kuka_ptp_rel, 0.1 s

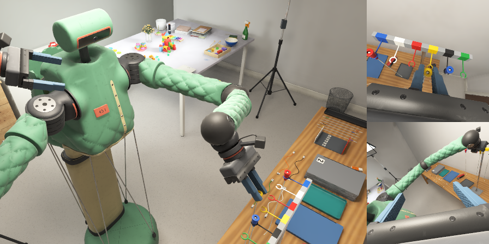R joints 70 65 8 137 -55 83 37, 347 -291 1696, 46 80 -39, 81 -55 -18, 110. L joints 88 10 -66 86 -135 95 61, 917 -149 1453, 70 -3 -72, -6 -100 -1, 18. Torso joints 866. Camera 1033 -656 2061, -46 64 -61, 81 58 0

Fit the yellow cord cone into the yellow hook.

R: PTP_REL {A1 0.13, A2 0.02, A3 -0.14, A4 0.02, A5 -0.01, A6 -0.05, A7 0.05}
L: PTP_REL {A1 -0.06, A2 -0.11, A3 0.12, A4 -0.23, A5 0.02, A6 -0.59, A7 -0.30}
L: GRIP(11.0)
